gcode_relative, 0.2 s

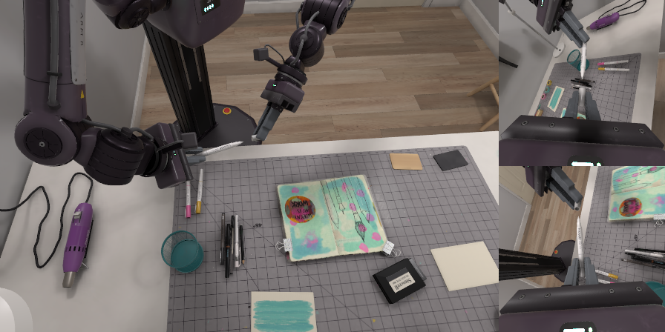R 385 -341 216, 0 62 -78, 82 -45 -36, 10. L 450 -206 212, 9 -81 -58, -68 38 -63, 12. Camera 656 -494 718, -30 36 -88, 76 65 1

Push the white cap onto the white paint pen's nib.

T1 G91 G1 X0.0 Y0.0 Z0.0 A0.0 B0.0 C0.0 S0.0
T2 G91 G1 X-1.6 Y-3.9 Z-0.4 A0.0 B0.0 C0.0 S0.0
